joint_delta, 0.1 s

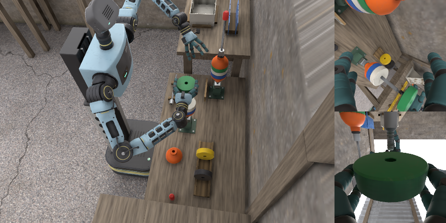R joints 26 44 -41 108 -47 47 9, 424 -4 1041, 1 100 0, -100 1 -1, 100, tips 19 -57 131, 19 58 131, -19 54 132, -19 -53 132. L joints 1 106 -16 129 -69 22 -13, 460 243 1012, 52 -52 -67, 59 -35 73, 112, tips 19 66 131, 19 -66 131, -19 -66 131, -19 66 131. Torso joints 715. Base. Camera 556 -884 2125, -16 53 -83, 98 16 -8

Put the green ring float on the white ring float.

R499501500499500500499484t500505501i500491502m500496501r500504501 L500500500500500500500499i500500500m500500500r500500500
